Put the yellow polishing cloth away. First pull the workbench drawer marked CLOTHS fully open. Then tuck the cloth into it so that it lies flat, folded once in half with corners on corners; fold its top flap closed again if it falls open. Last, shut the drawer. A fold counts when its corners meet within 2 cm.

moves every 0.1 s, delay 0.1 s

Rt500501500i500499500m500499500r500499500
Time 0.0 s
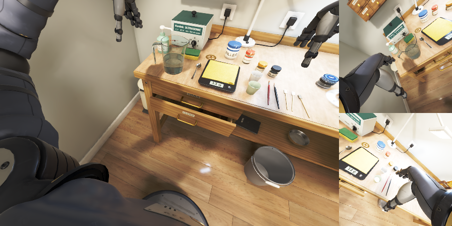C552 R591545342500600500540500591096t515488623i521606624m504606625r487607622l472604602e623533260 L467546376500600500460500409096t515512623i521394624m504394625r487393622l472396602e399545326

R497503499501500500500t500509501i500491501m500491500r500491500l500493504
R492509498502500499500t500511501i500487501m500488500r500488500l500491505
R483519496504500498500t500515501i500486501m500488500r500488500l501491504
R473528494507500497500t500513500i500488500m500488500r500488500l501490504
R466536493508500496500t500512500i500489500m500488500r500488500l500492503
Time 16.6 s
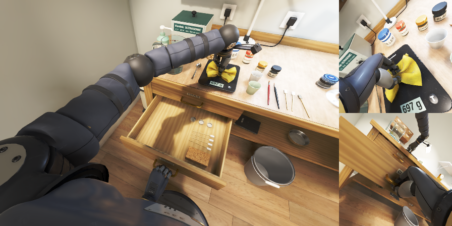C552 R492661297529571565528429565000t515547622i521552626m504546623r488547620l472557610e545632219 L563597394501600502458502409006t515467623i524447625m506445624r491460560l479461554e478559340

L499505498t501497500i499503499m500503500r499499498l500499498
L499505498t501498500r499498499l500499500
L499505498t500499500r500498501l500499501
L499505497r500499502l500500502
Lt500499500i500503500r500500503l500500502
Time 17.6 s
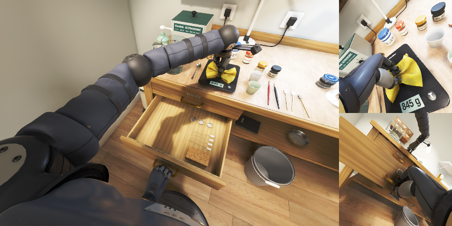C552 R492661297529571565528429565000t515547622i521552626m504546623r488547620l472557610e545632220 L562596393501600502458503409007t515469624i524448626m506446626r490459563l479460557e476560340

Lr500500501
L499505499l500500501
L500499500500500500500r500500501l500500501
L499498499
L499493497
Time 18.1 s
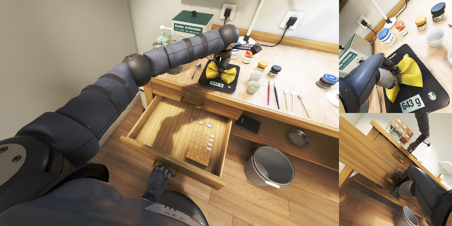C552 R492661297529571565528429565000t515547622i521552626m504546623r488547620l472557610e545632219 L562596392501600502458502409007t515470624i524449626m506446626r490459565l479461558e476560340

L498482495
L498472495
L497470495499500500500m500501500
L498475495t500497500i500496500m501494500r500500501l500500501
L499482497i500492501
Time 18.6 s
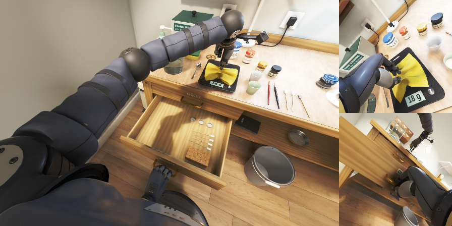C552 R492661297529571565528429565000t515547622i521552626m504546623r488547620l472557610e545632219 L561585390501600502458502409005t515468624i523450625m506447625r490459565l478461559e475555341

L500490498
L500496499i500494500m500498500
Li500498499
R500500500 L500500499
hold
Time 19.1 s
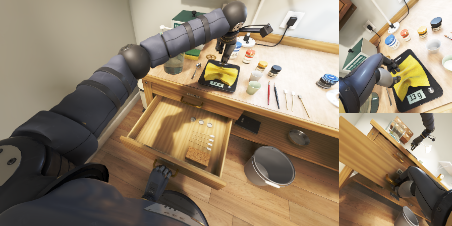C552 R492661297529571565528429565000t515547622i521552626m504546623r488547620l472557609e545632219 L561582389501600501458502409010t515466624i523441625m506441625r490459566l478461559e476553341

Rl501498500
L500499500
hold
Lt500501500i500498500m500499500
Rl500497499 L500500500t500509500i500490500m500490500
L500501500t500518500i500484500m500483500
L500502501t500524500i500477500m500482500
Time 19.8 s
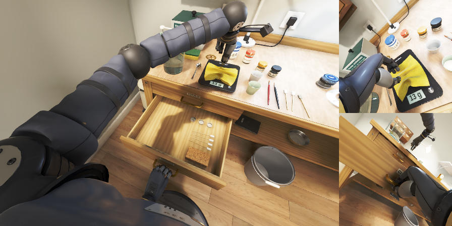C552 R492661297529571565528429565000t515547622i521552626m504546623r488547620l472557610e545632219 L561581390501600501458502409020t515470624i523436625m507436625r490459566l478461559e476553341

L500503501t500520500i500480500m500480500
L501504501
Rl501498499 L501505502
L501506502
L501507502
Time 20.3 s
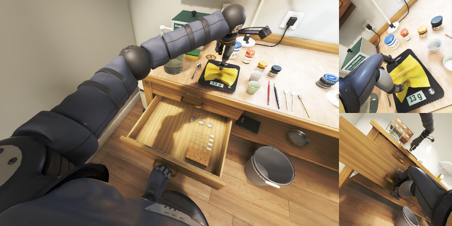C552 R492661297529571565528429565000t515547622i521552626m504546623r488547620l472557610e545632219 L561583391501600501458502409066t515493624i523413625m507413625r490459566l478461559e476554341

L501508503
L501508503
Rl501498500 L501507503
L501507502
L501507502
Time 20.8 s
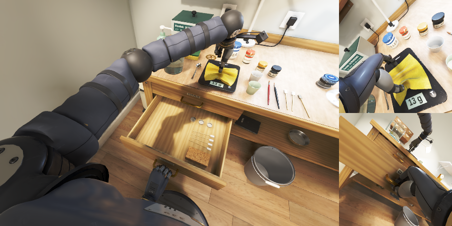C552 R492661297529571565528429565000t515547622i521552626m504546623r488547620l472557610e545632219 L562588392501600501458502409066t515494624i523413625m507412625r490459566l478461559e477556340

L501506502
L501505502
Rl500497499 L501504502
L500503501
L500502501
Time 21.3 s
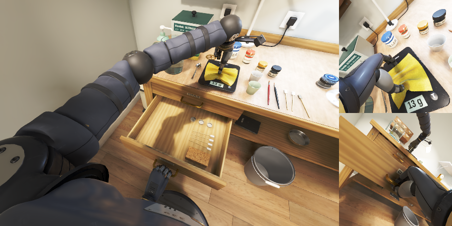C552 R492661297529571565528429565000t515547622i521552626m504546623r488547620l472556610e545632219 L562591393501600501458502409066t515494624i523413625m507412625r490459566l478461559e477557340

hold
Rl501497499
L500500499
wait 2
L500504500
L500511500
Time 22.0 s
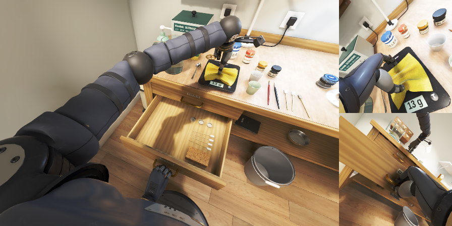C552 R492661297529571565528429565000t515547622i521552626m504546623r488547620l472556610e545632219 L562591393501600501458502409066t515494624i523413625m507412625r490459566l478461559e478557340

L500515500
L500514500
L500510499
L500507499
hold
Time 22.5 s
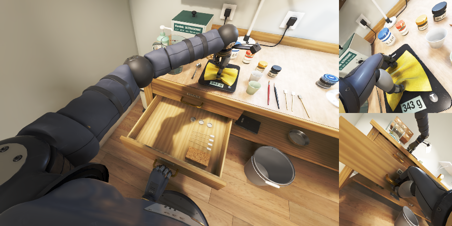C552 R492661297529571565528429565000t515547622i521552626m504546623r488547620l472556610e545632220 L562597394501600502458502409066t514493624i523413625m507412625r490459566l478461559e477561340

Lt501501500
L500505500
hold
Rt503521490
Lt502501500m500501500
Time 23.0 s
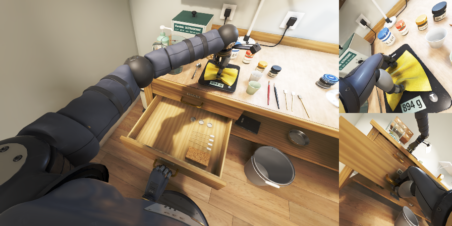C552 R492661298529571565528429565000t515547622i521552626m504546623r488547620l472556610e545632220 L562597394501600501458502409066t514494624i523413625m506412625r490459566l478461559e477561340

hold
Rt503521489 Lt502501501
Lt502499501i500502500
Lt501490500i500510500m500509500
L499504499t501489500i500513500m500512500
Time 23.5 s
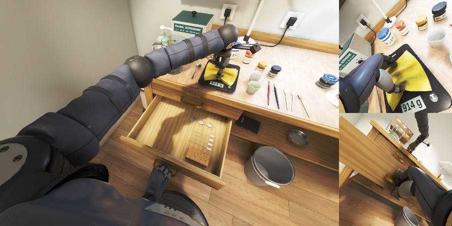C552 R492661298529571565528429565000t515547622i521552626m504546623r488547620l472556610e545632220 L562597394501600501458501409063t514493625i523416625m506414625r490459566l478461559e478561340

Rl502497499 Lt501489500i500512500m500512500
L499504499t500489500i500512500m500512500
Lt500490500i500512500m500512500
Rl501498499 L499505499t500490500i500512500m500512500
Lt501489500i500510500m500511500
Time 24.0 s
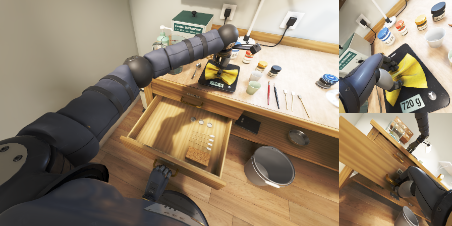C552 R492661298529571565528429565000t515547622i521552626m504546623r488547620l473557610e545632220 L562596393501600501458502409032t514480624i524434625m507433625r490459566l478461559e477561340

L499505500t501489500i500505500m500505500
Rl500498499 L499505500t501488500i500504500m500504500
L499505499t501497499i500503499m500503499
L499504499t501494498i499506499m499506499r500500498l501500498
Lt501491497i499508498m499508498r500500497
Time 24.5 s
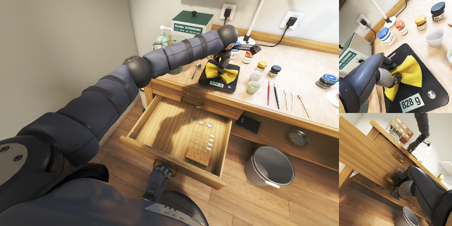C552 R492661298529571565528429565000t515547622i521552626m504546623r488547620l472557609e545632220 L562597392501600501458502409010t515468624i524443625m507442625r490459566l478461559e476561340

Rl501499500 L499504499l501500497
Lt501493498r500500497
L499504499i499504499m500504498r500500497l501500498
L499504499l500500498
Rl500498499 L499504498t501495499m500504499r500500497l500500498
